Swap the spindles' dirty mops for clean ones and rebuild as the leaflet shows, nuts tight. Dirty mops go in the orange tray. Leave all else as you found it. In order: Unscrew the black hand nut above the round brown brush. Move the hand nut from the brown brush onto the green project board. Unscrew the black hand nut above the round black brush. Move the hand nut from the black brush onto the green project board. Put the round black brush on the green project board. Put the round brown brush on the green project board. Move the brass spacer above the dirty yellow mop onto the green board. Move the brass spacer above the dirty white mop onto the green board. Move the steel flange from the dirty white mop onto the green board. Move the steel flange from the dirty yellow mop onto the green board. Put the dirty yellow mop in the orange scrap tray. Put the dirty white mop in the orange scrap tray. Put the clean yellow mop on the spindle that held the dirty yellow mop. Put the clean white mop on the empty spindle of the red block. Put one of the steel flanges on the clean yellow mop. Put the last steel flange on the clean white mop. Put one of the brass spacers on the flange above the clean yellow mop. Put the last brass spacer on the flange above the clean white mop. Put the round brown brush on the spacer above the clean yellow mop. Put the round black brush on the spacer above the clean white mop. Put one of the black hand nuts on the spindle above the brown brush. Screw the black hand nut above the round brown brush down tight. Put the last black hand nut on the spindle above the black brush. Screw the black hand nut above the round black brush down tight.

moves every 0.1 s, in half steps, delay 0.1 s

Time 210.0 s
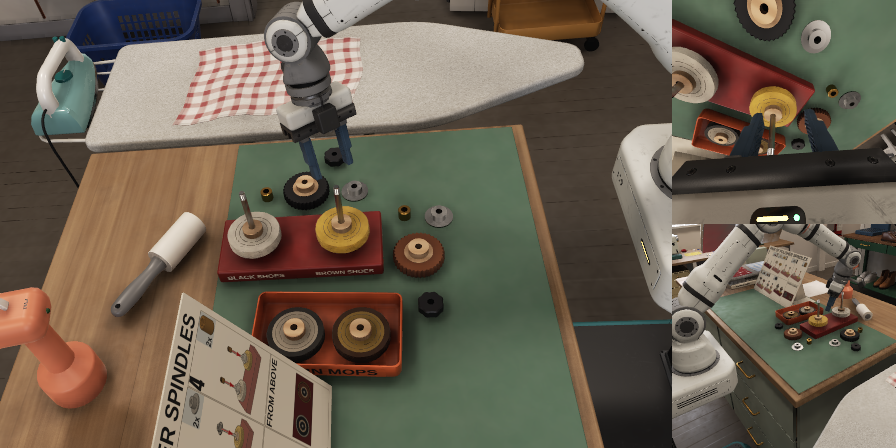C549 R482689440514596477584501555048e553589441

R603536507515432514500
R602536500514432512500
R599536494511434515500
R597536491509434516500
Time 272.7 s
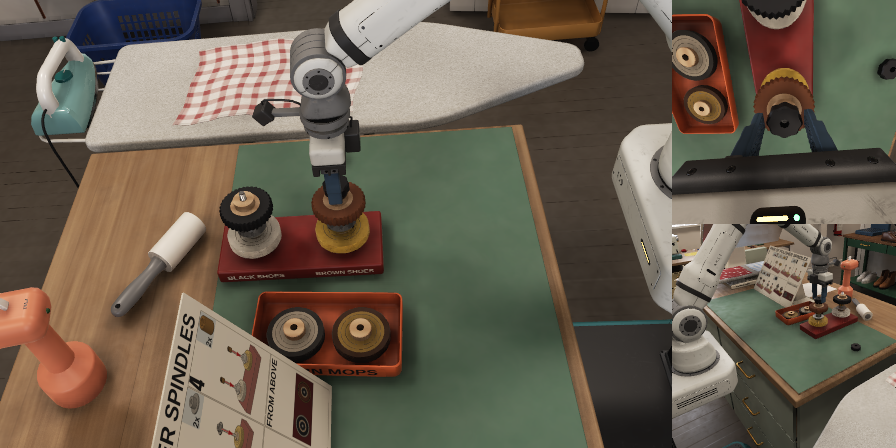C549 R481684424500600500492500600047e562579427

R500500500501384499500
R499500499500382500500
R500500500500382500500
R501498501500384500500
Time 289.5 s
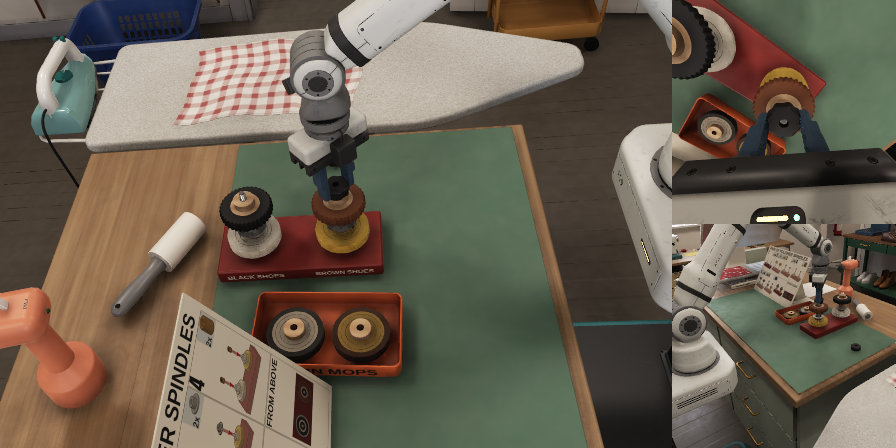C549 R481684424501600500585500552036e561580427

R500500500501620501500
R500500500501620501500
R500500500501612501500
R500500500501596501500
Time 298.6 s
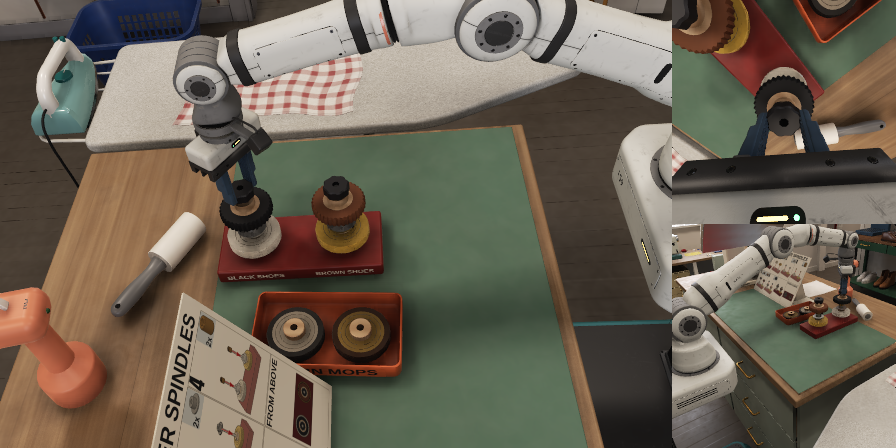C549 R443683425500600500431500428036e535613428

R503506500500626500500
R503506500500626500500
R503506500500626500500
R501506499501626501500
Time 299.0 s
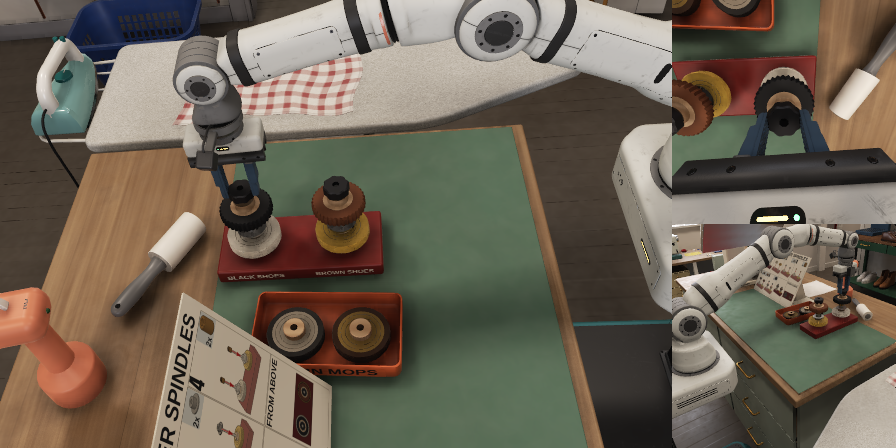C549 R443683425500600500400500509036e535613427

R501506499501626501500
R501506499500626503500
R501506499500626503500
R501504499501626501500
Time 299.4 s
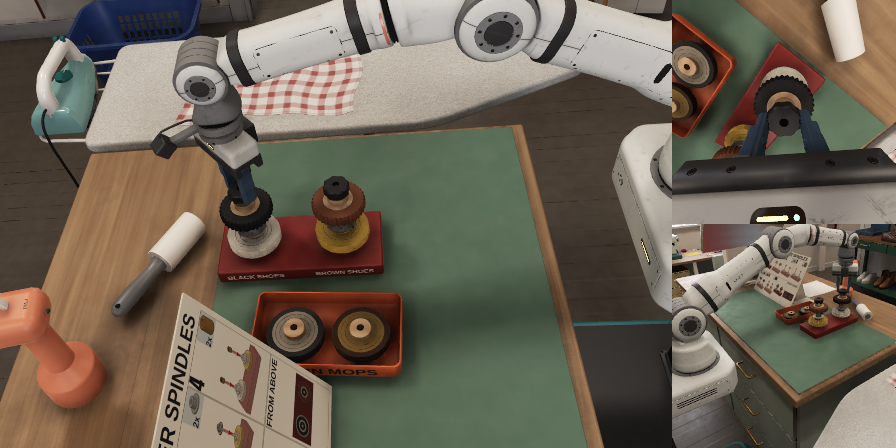C549 R443683425500600500445501584036e535613427

R501504499501626501500
R501504499501626501500
R501504499501626501500
R501504499501626501500
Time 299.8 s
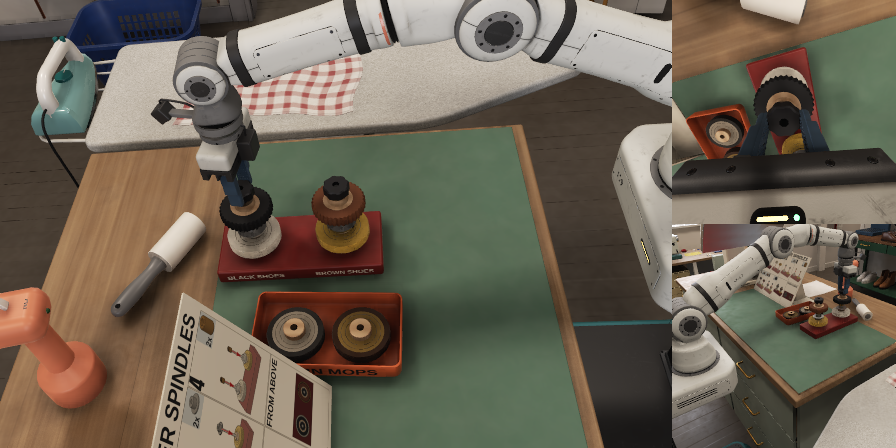C549 R443683425501600500531500595036e535613427

R501504499501624501500
R501504499501624501500
R500504500501626501500
R500504500501626501500
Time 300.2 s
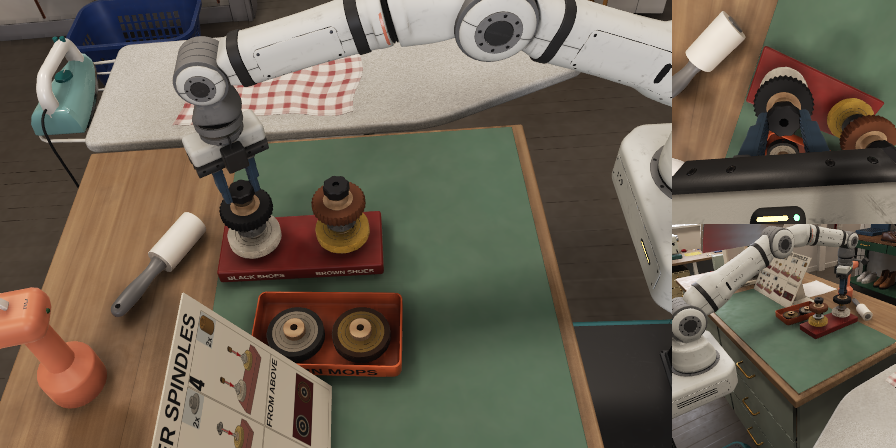C549 R443683425500600500593500536036e535613427

R500504500501626501500
R500504500501626501500
R500504500501626501500
R500504500501626501500
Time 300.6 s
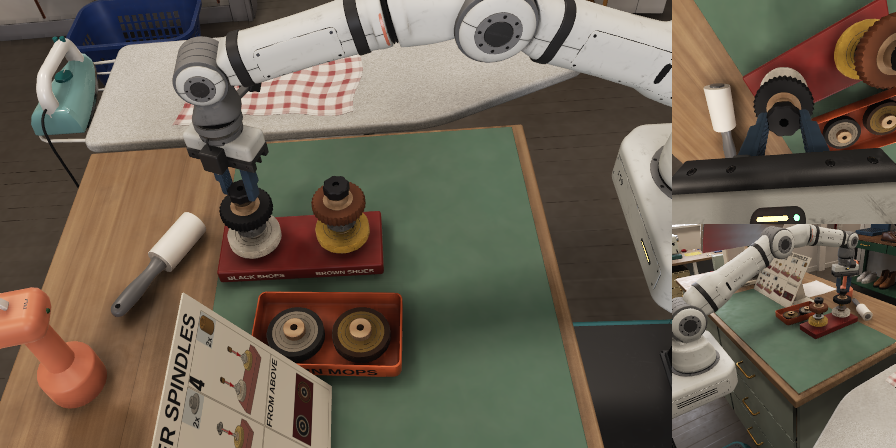C549 R443683425500600499586499449036e535613427

R500504500501618501500
R500504500501576501500
R500504500501530501500
hold
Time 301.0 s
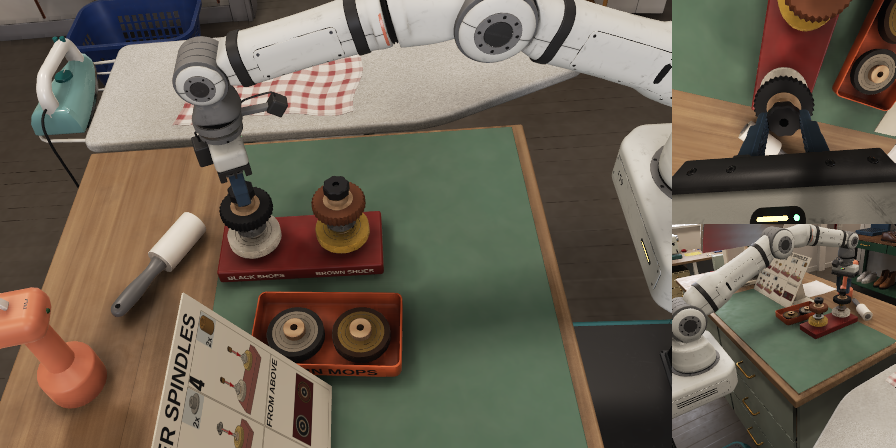C549 R443683425500600499527499404036e535613427

hold
R500504500501502501511
hold
hold
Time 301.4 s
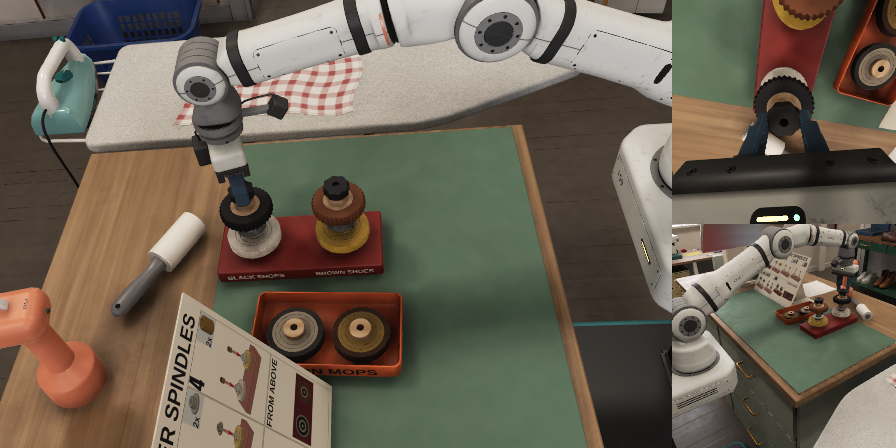C549 R443683425500600499525499403037e535613427

hold
R503498500500492500500
R500498500500452500500
R500498500500410500500
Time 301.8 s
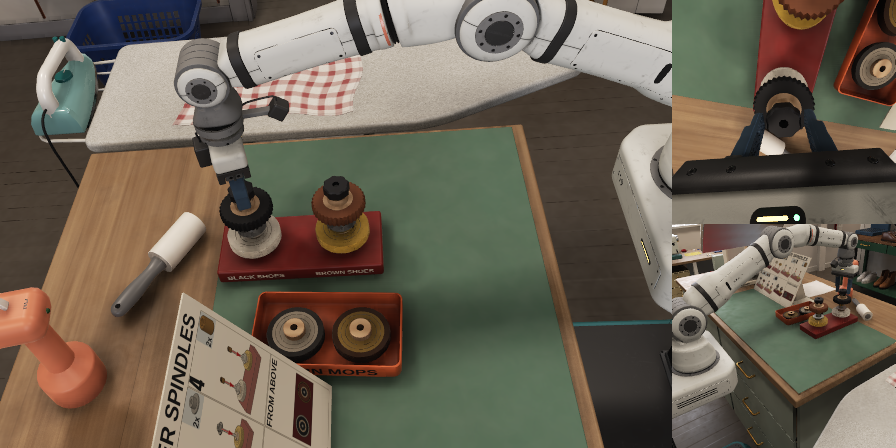C549 R443684425500600500526500403047e535613427

R500498500501388499500
R500500500501384499500
R500500500500382500500
R501500501500382500500
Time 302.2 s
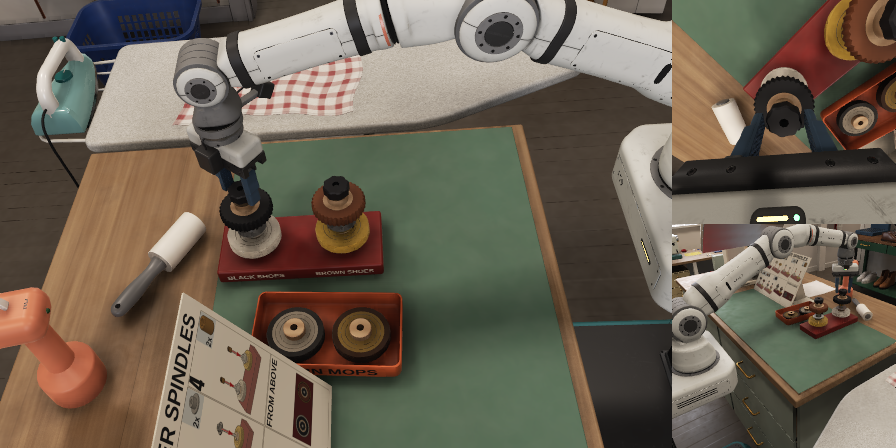C549 R443683425500600500584500445047e535613427

R501498501500384500500
R500498500501384499500
R500498500501384499500
R501500499501382499500
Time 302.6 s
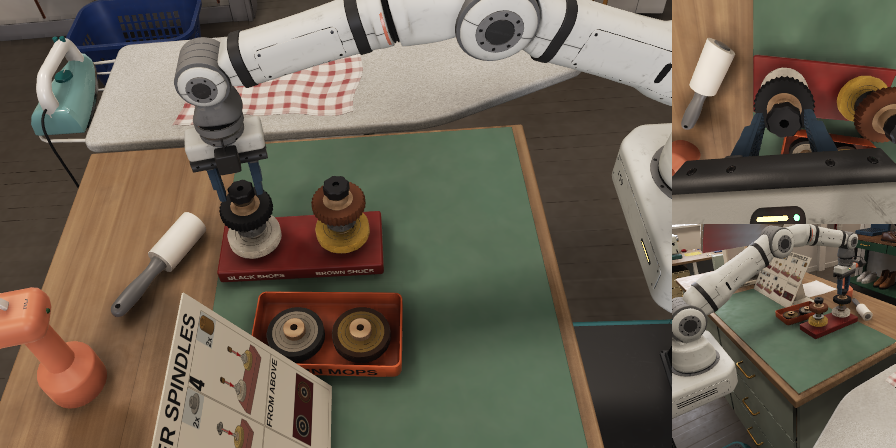C549 R443683425500600500597500526047e535613427

R501500499500382500500
R500498500499384499500
R501498501501384499500
R501500501501382499500
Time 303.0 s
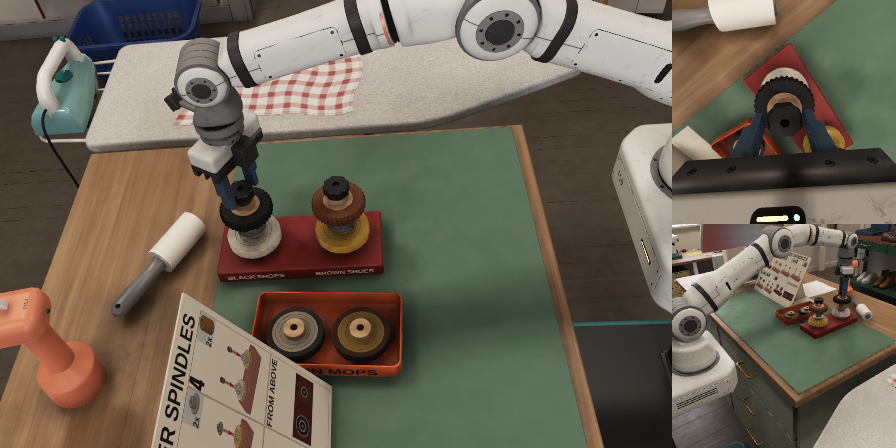C549 R443683425500600500544500590047e535613427

R501498499501382499500
R500498500500384500500
R500500500500384500500
R500500500501384499500
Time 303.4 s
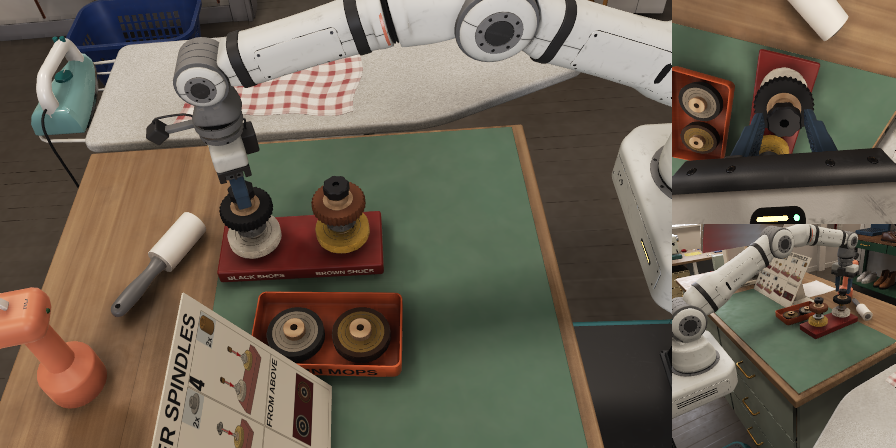C549 R443683425500600500462500593047e535613427

R500500500501382499500
R500500500500382500500
R501498501500384500500
R503496500500384500500
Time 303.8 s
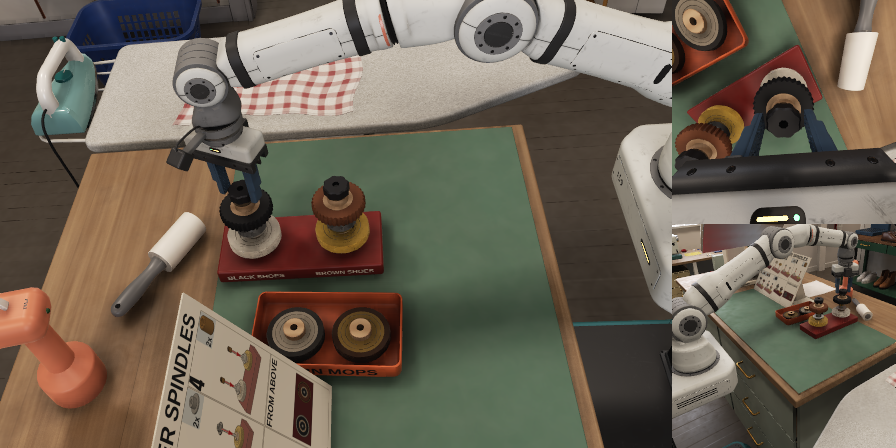C549 R443683425500600500406500533047e535613427

R501498499501382499500
R500500500501382499500
R500500500500384500500
R500500500500392500500
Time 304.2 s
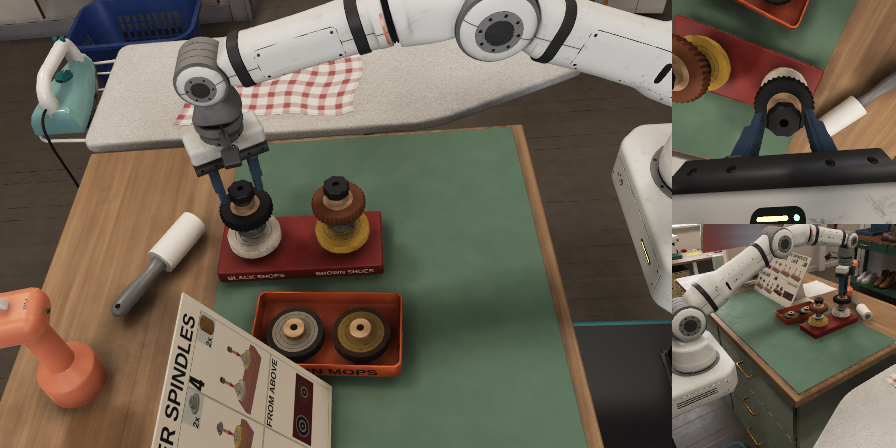C549 R443683425500600500413500451047e535613427

R500498500500430500500
R500498500500472500500
hold
hold
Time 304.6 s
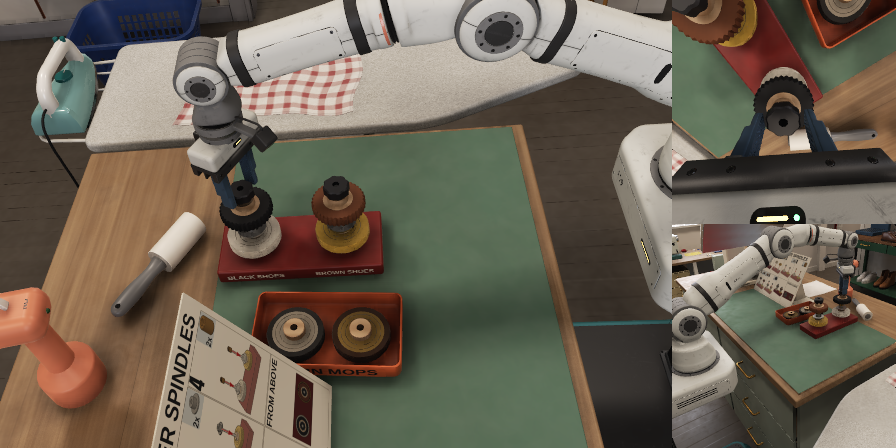C549 R443683425500600500449500414047e535613427

R501500499500500500460
R500500500500500500460
R500500500500500500460
R500500500500502500462
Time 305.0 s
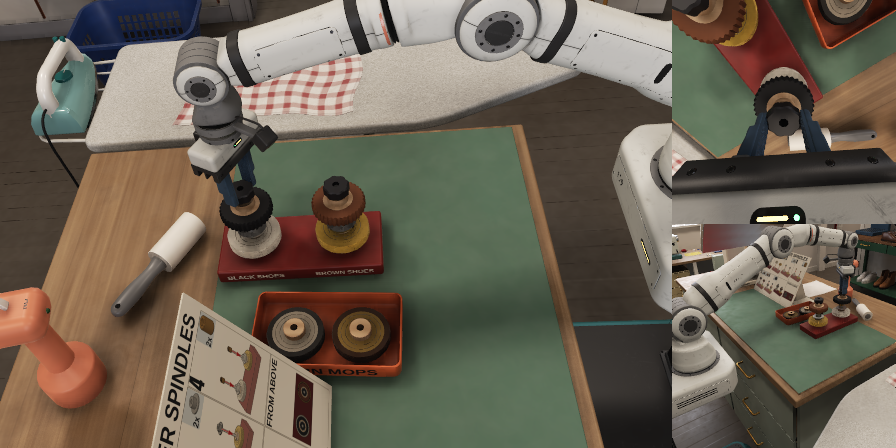C549 R443683425500600500449500414037e535613427

R500500500500508500500
R500500500500546500500
R500500500500590500500
R500500500500614500500
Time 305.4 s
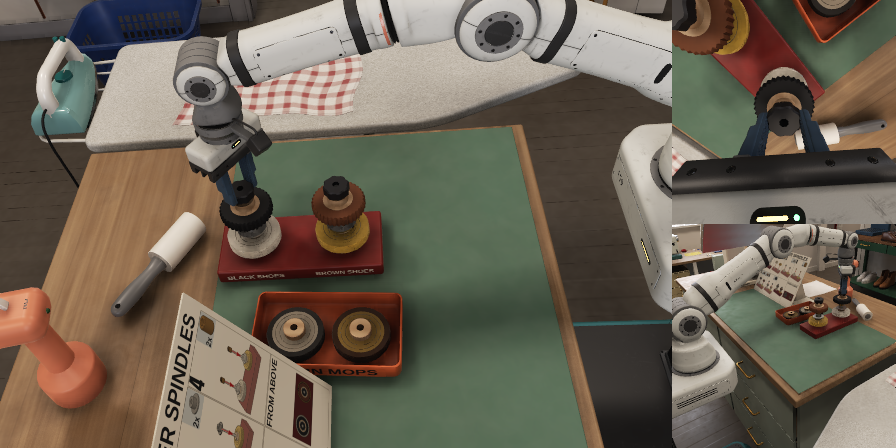C549 R443683425500600500431500427036e535613427

R500500500499616501500
R500500500499616501500
R500500500499618501500
R500500500500618503500
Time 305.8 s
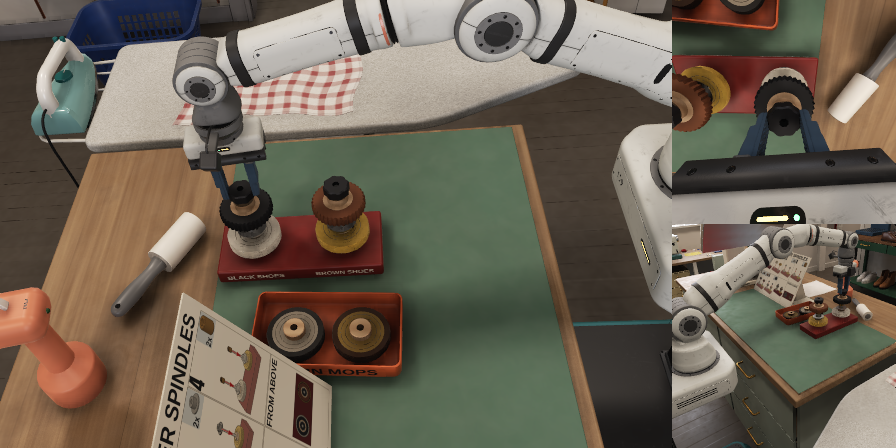C549 R443683425501600500400501503036e535613427

R500500500500616503500
R500500500500616503500
R500500500501618501500
R500500500501618501500
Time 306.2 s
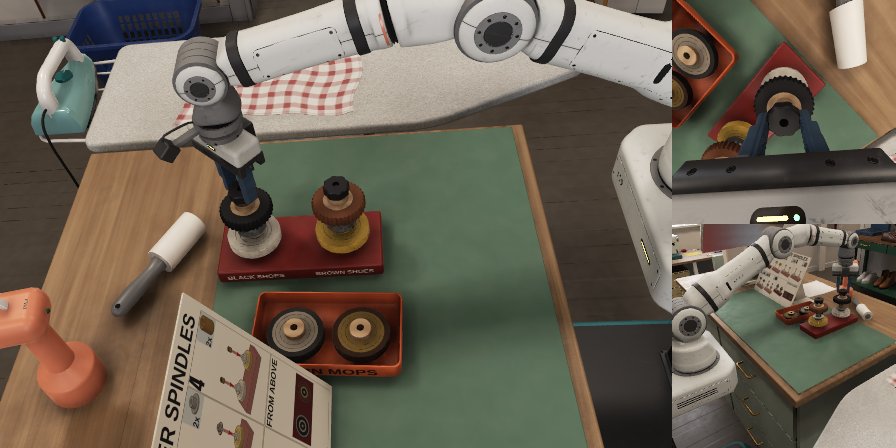C549 R443683425501600500436501577036e535613427

R500500500501618501500
R500500500501616501500
R500500500501616501500
R500500500501618501500
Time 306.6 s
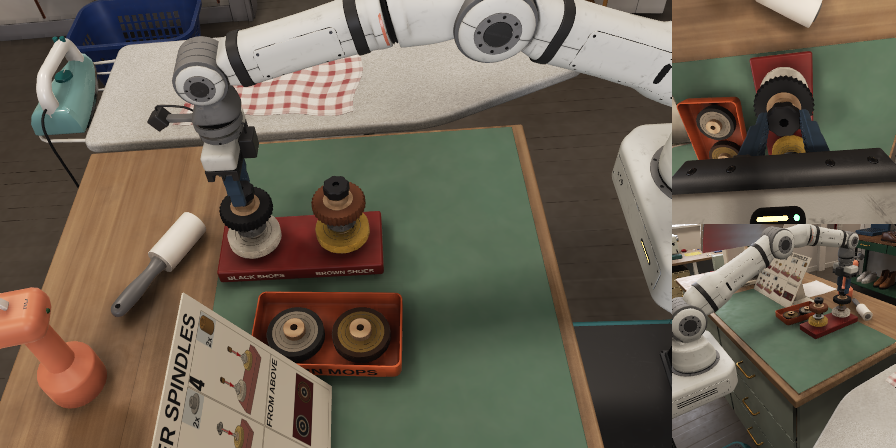C549 R443683425501600499515501599036e535614428

R500500500501618501500
R500500500501618501500
R500500500501616501500
R500500500501616501500
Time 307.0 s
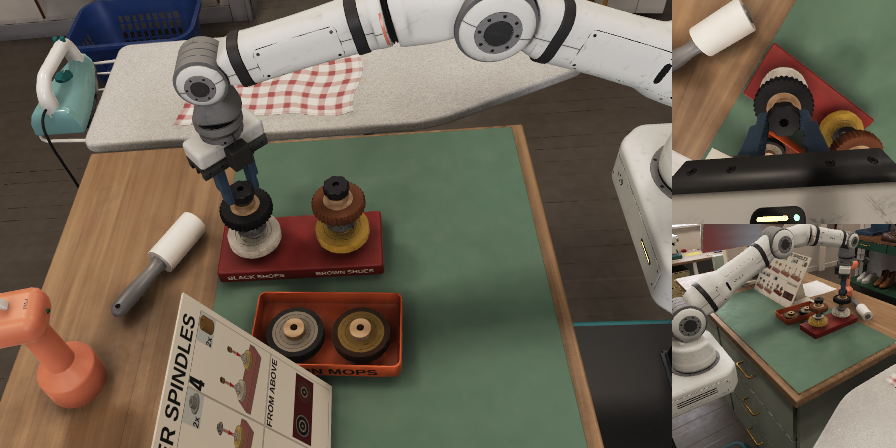C549 R443683425500600499584500554036e535613428

R500500500501618501500
R500500500501618501500
R500500500501616501500
R500500500501616501500
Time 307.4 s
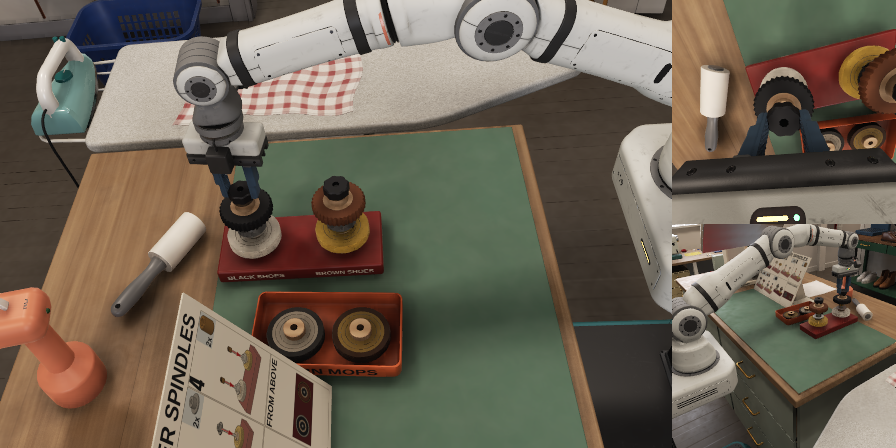C549 R443683425500600499596500473036e535613428

R500500500501618501500
R500500500500618500500
R500500500500610500500
R500500500501570501500
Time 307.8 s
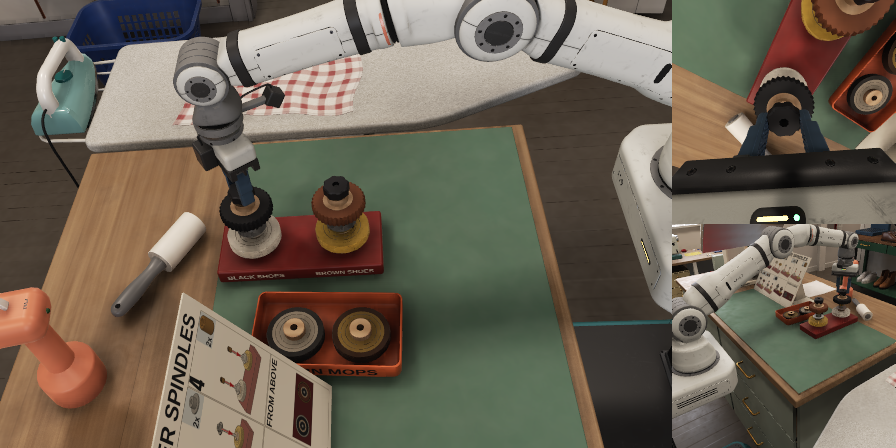C549 R443683425500600499544499410036e535613428

R500500500500528500500
hold
hold
R500500500500500500511
hold
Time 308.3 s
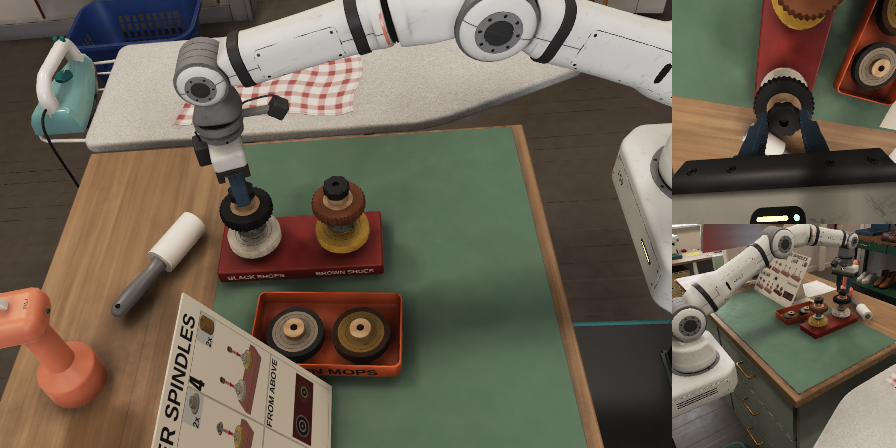C549 R443683425500600500524499403036e535613428

hold
hold
R500498500500492500500
R500498500500452500500
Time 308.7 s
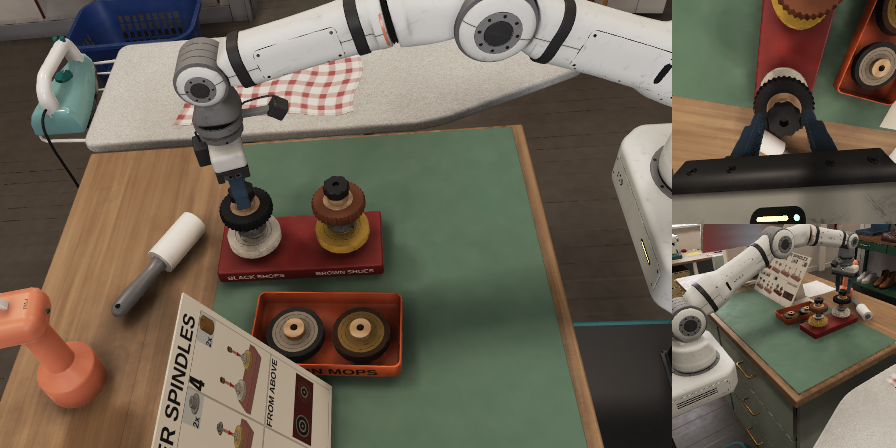C549 R443683425500600500524499403047e535613428

R500500500500410500500
R501500499501388499500
R501500499501384499500
R500498500500382500500
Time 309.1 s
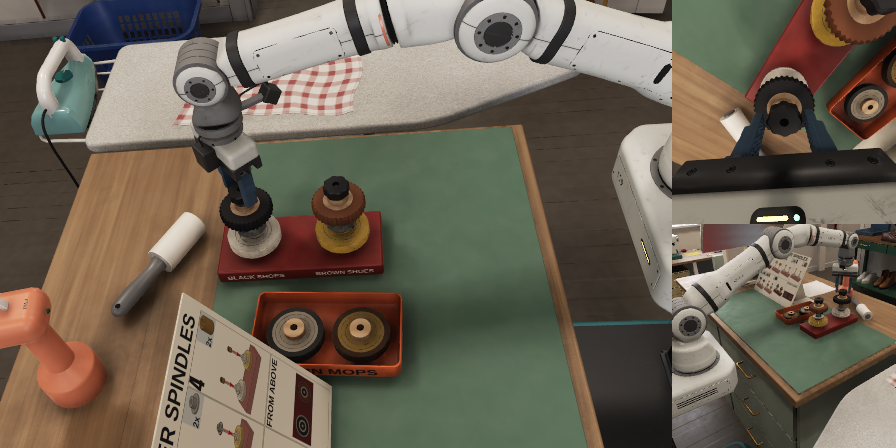C549 R443683425500600500570500429047e535613427

R501498501500382500500
R501498501500384500500
R500500500500384500500
R500500500500382500500
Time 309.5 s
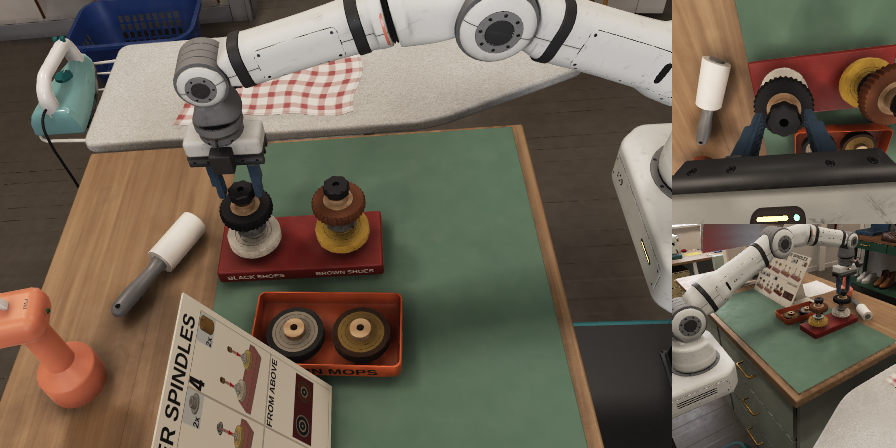C549 R443683425500600500600500505047e535613427

R500500500501382499500
R500498500501384499500
R501500499501384499500
R501500501500384500500
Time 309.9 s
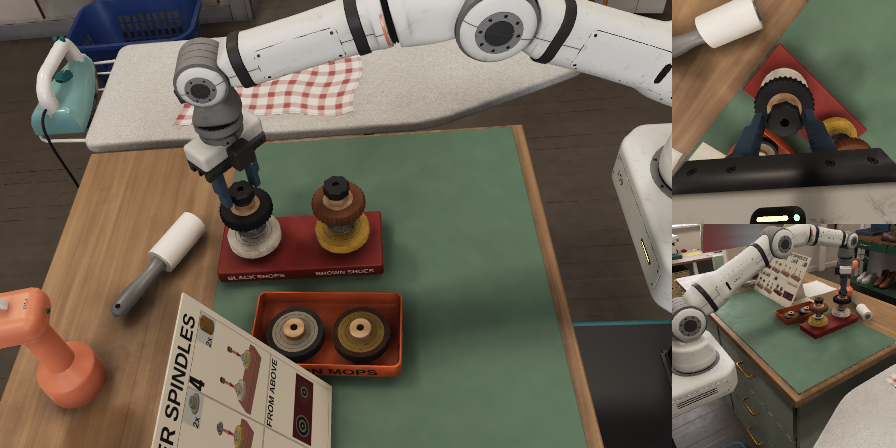C549 R443683425500600500562500578047e535613427

R501498501499382499500
R500498500501382499500
R500500500501382499500
R501500499500384500500
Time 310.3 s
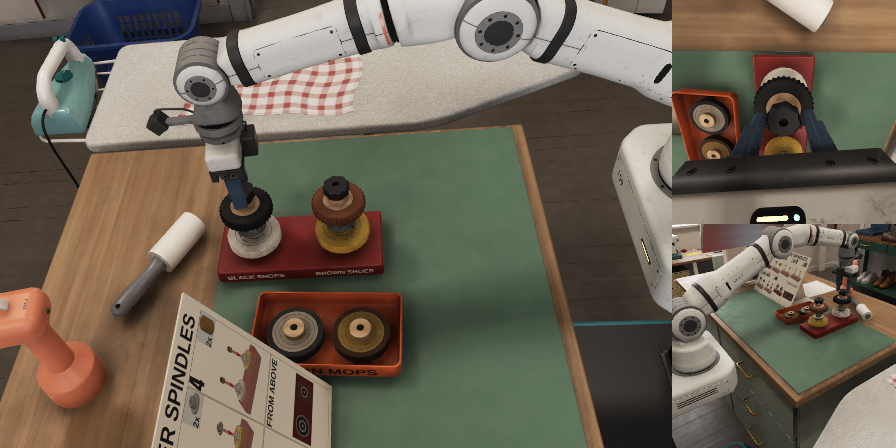C549 R443683425500600500482500598047e535613427

R501500501500384500500
R500500500500384500500
R500500500501382499500
R500500500501382499500
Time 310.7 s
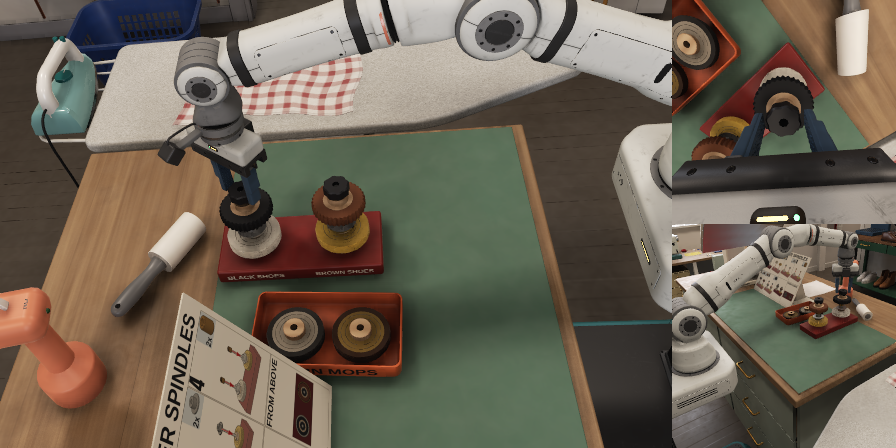C549 R443683425500600500415500552047e535613427

R501498499500384500500
R501498499500384500500
R500498500500382500500
R500500500501382499500
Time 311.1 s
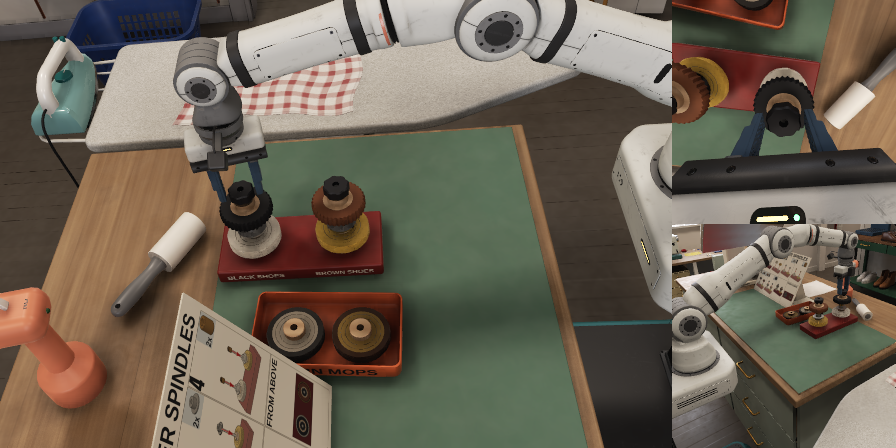C549 R443683425500600500404500471047e535613427

R500500500500392500500
R500500500500430500500
R501498501
R501500501500496500500
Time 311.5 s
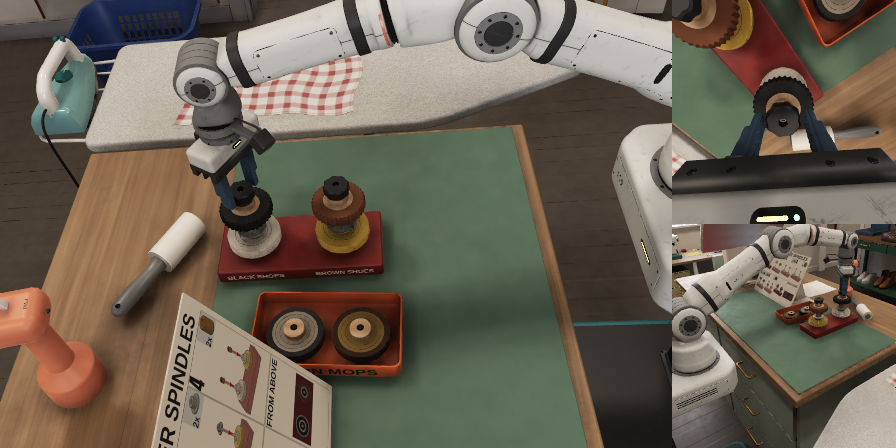C549 R443683425500600500447500415047e535613427

hold
R500500500500500500460
R500498500500500500460
R501500499500500500460
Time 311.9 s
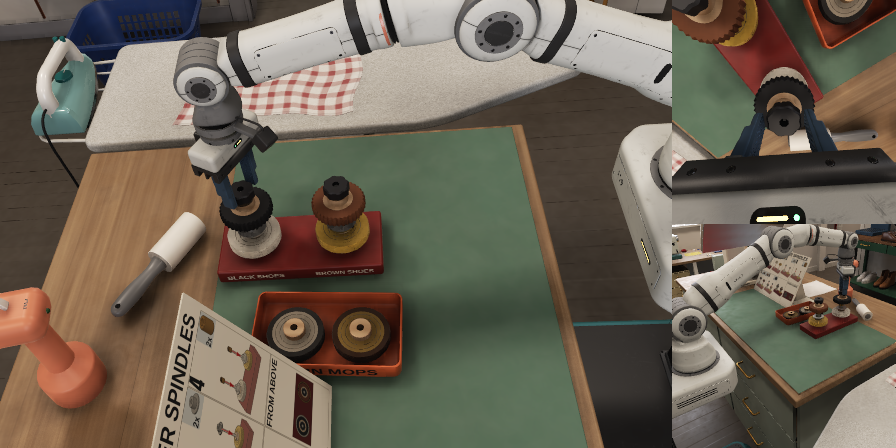C549 R443683425500600500449500414046e535613427

R501498499500500500463
R501500499500508500500
R501500499500548500500
R501500499500590500500
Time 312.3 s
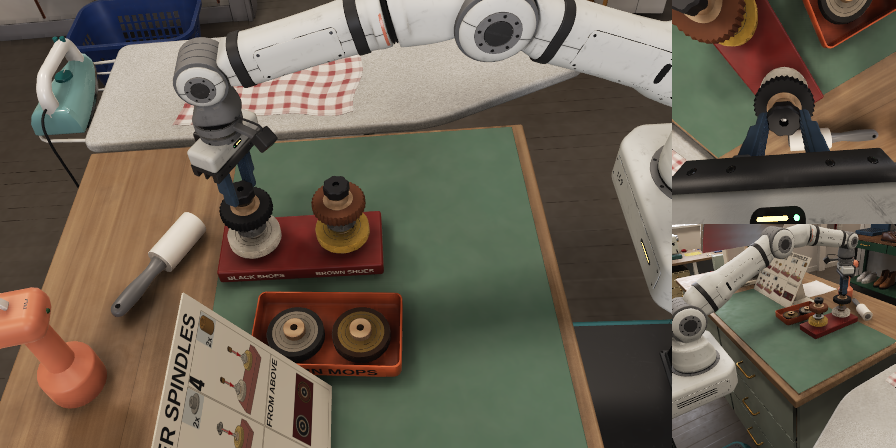C549 R443683425500600500447500415036e535613427

R501500499500612500500
R501500499499616501500
R500500497499618501500
R500500497500618500500
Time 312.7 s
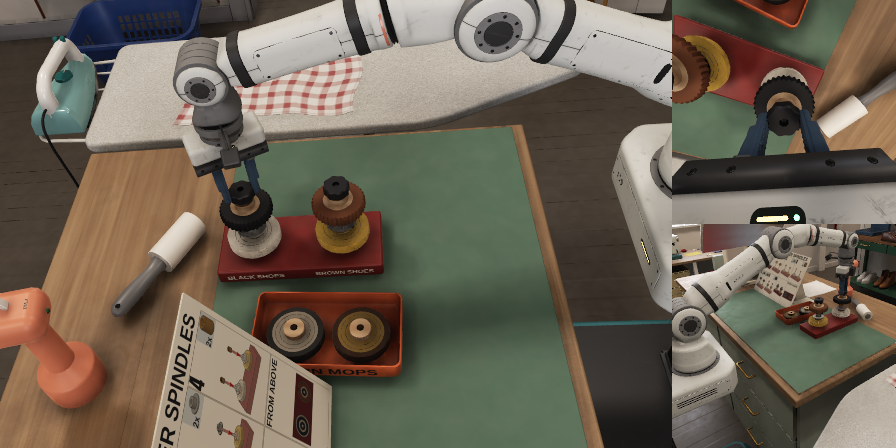C549 R443683425500600500404500471036e535613427

R500500497500618503500
R499500499500616503500
R499500499500616503500
R499500499500618503500
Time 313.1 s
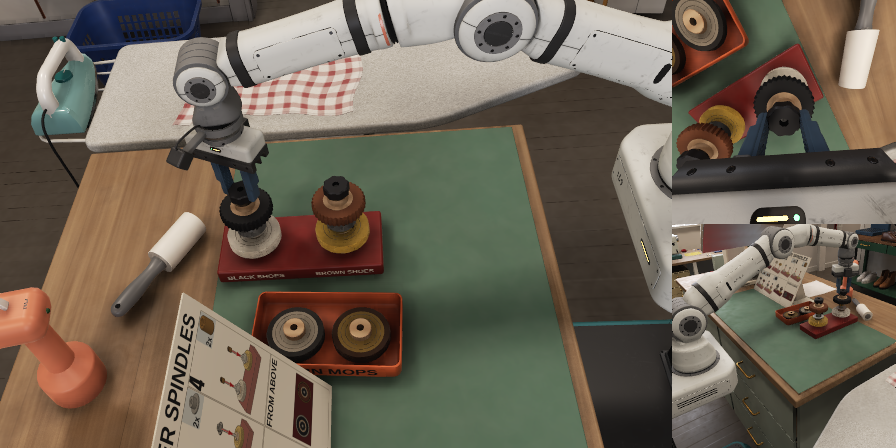C549 R443683425501600500415501553036e535613427

R499500499500618503500
R499500499501616501500
R499500499501616501500
R499500499501618501500
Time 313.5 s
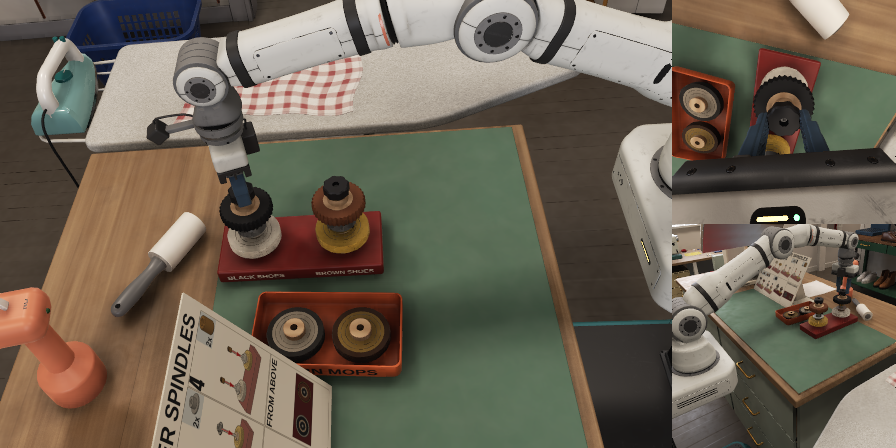C549 R443683425501600500483501599036e535614427

R499500499501618501500
R497500500501618501500
R499500501501616501500
R499500501501616501500
